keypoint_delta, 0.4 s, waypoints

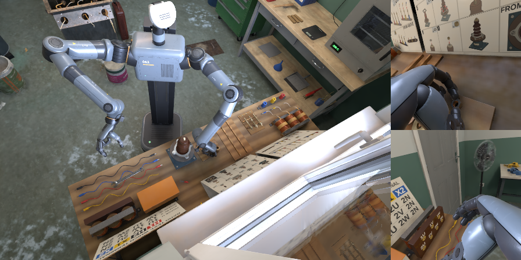R -295 1019 398, 36 76 -54, -84 1 -55, 72, tips 17 2 124, 28 91 125, 6 91 124, -13 40 66. L 261 1336 515, -2 99 -14, -99 0 13, 4, tips 17 -31 107, 25 -59 109, 6 -44 67, -13 -40 59. Base. Camera 1344, 11 88 46, 99 -12 0

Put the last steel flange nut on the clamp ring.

R500500500503500502496500497t500500500i500500500m500500500r500500500 L498453506503500500494500499t501498500i500503499m500499499r500498499 B500500500
